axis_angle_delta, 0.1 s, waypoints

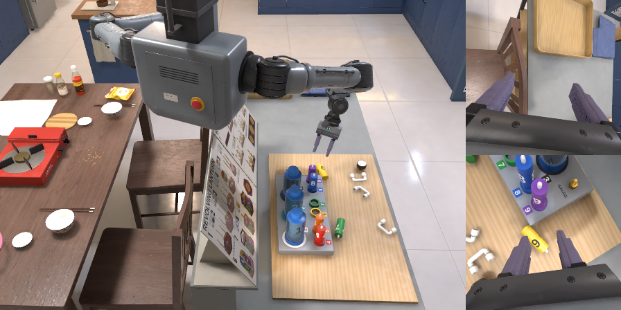R 379 -360 134, -45 10 -89, -2 99 13, 45. L 609 327 328, 52 -22 -83, 19 -91 36, 94. Base. Camera -1018 -620 1304, 68 33 -65, 42 -91 -2

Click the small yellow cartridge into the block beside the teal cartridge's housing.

right position: 1.1 0.4 -0.5; rotation: -0.19 -0.09 0.98 8.8
left position: 0.0 0.0 0.0; rotation: -0.81 0.01 -0.59 0.5
base: 0.0 0.0 0.0
